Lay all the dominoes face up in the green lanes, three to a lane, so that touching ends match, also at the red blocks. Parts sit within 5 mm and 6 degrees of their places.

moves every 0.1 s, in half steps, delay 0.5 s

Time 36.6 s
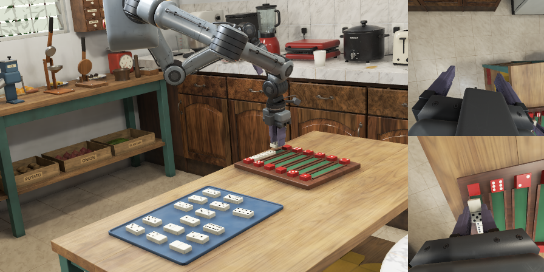C515 R551638715502599514561511421026e511538651 L560594842540591514549492413094e457583833

hold
R500514500502498500500
R500526502502498498500
R500524502
R502516498
R505508495
R503504495
R500504498491500492500
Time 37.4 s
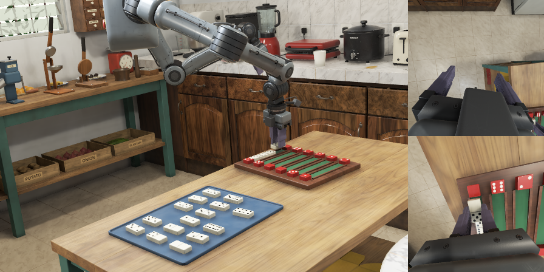C515 R551640715501599515561511422026e510538652 L560594842540591514549492413094e457583833

R500504502484500487500
R500504502488500491500
hold
R500502500
hold
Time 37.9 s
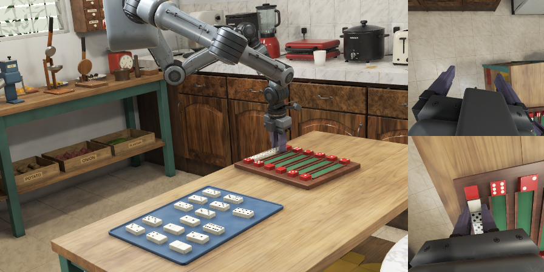C515 R552644715503599515561510422026e510540652 L560594842540591514549492413094e457583833

R500502500500500500510
R500502500500500500508
hold
hold
hold
hold
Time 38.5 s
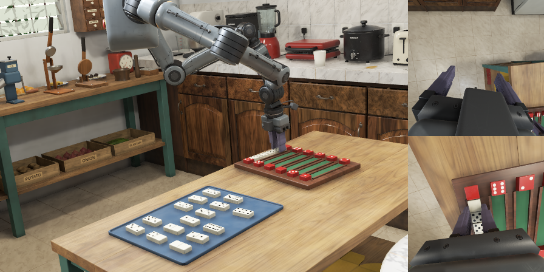C515 R552644715508599507562501421026e511540654 L560594842540591514549492413094e457583833

R500496500500500500510
R500480500
R498464498
R490462488500504500500
R477470473500508500500
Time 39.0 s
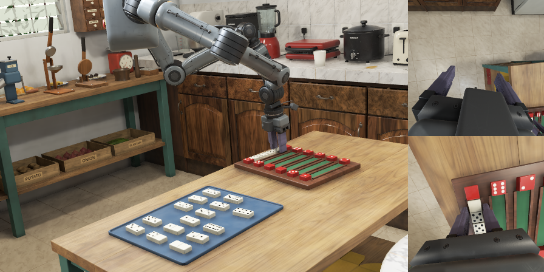C515 R552644715508599507562501421034e511540654 L560594842540591514549492413094e457583833

R461482453500516502500
R448494438500520502500
R437500428500524502500
R431502420500526502500
R430502416500528502500
